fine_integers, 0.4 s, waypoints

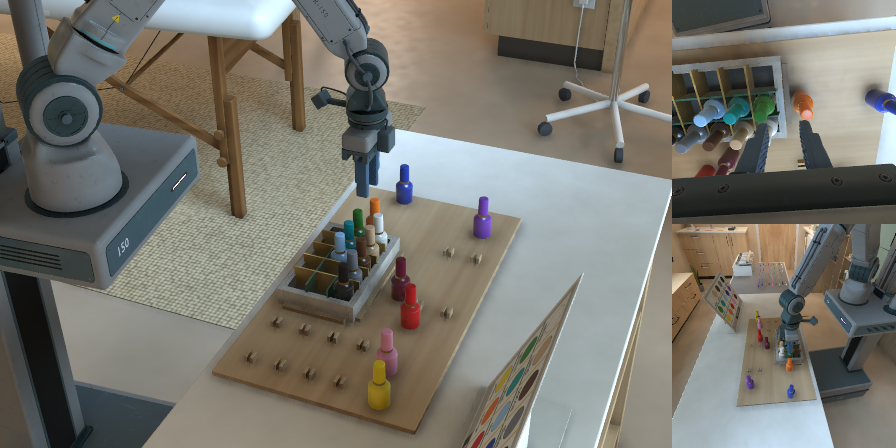R 474 242 138, 0 -1 -100, 10 100 -1, 32. Base. Camera 897 -1148 1043, -27 78 -56, 95 31 -3
47368,24237,13832,-1505,-31378,88,3243,0,0,0

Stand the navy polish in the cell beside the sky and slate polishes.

49780,39906,11010,-1510,-31406,-39,3244,-13,2,4
